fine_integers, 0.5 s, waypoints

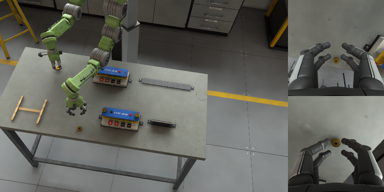R 446 21 44, -1 0 -100, -41 -91 0, 28, tips 18 -22 146, 18 22 147, -18 22 147, -18 -22 147. L 547 411 76, 1 0 -100, -84 55 0, 28, tips 18 22 146, 18 -22 146, -18 -22 147, -18 22 146. Base. Camera 858 1217 1548, -39 -37 -84, -75 66 6
44626,2063,4423,30673,-6658,-83,2763,1842,-2195,14647,1842,2168,14660,-1842,2201,14679,-1842,-2168,14672,54724,41135,7604,-14914,27587,-19,2834,1839,2228,14619,1842,-2206,14622,-1842,-2191,14672,-1842,2188,14636,0,0,0

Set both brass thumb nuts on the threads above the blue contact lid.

44616,2049,4432,30677,-6658,-79,2761,1842,-2185,14677,1842,2164,14676,-1842,2236,14688,-1842,-2203,14681,58047,46548,12484,-14934,27610,-13,2837,1839,2233,14617,1842,-2216,14617,-1842,-2246,14668,-1842,2244,14632,-2,24,-5
